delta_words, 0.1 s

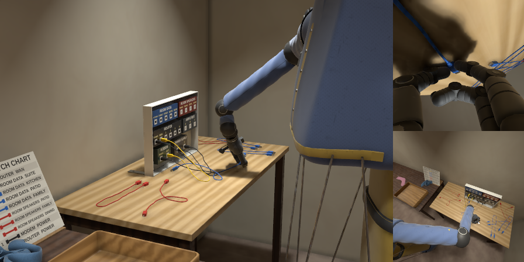R 226 728 2399, 29 77 57, -37 -45 81, 0, tips 0 -27 168, 15 1 171, -15 -25 119. Base. Camera 1573, 0 23 97, 100 0 0

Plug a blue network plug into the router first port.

R right 1 down 3 tipaway 0t500504495i500479486m500500500 B500500500
